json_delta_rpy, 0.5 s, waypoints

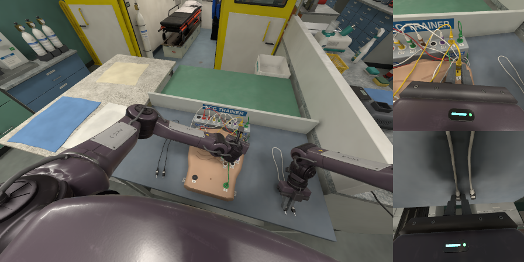R 312 -364 18, -57 -4 -82, 6 -100 0, 12. L 566 -107 119, 78 -24 -57, -29 -96 0, 12. Base. Camera 126 16 718, 58 16 -80, 26 -97 0

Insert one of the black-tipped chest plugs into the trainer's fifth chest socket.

{"right": {"position": {"x": 0.3, "y": -0.3, "z": -0.7}, "rotation": {"roll": 0.3, "pitch": -0.2, "yaw": 0.0}, "grip": 0.00}, "left": {"position": {"x": -0.4, "y": 0.5, "z": -6.2}, "rotation": {"roll": 0.1, "pitch": 0.1, "yaw": 0.0}, "grip": 0.00}, "base": {"forward": -0.1, "left": -0.3, "turn_left": 0.0}}
